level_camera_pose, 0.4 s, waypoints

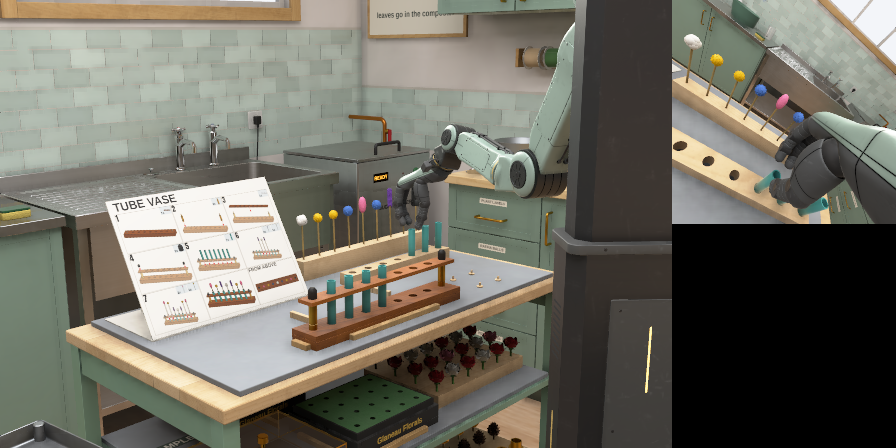R 191 458 2070, -5 100 6, -63 -8 77, 26, tips 20 33 149, 31 79 150, 8 79 150, -13 48 79. Base. Camera 592, 0 22 98, 100 1 0
R548614768495600506437492577026t500500500i500500500m500500500r500500500 B500500500

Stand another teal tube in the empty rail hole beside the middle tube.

R548620768496600506437493577013t500508500i500493500m500494500
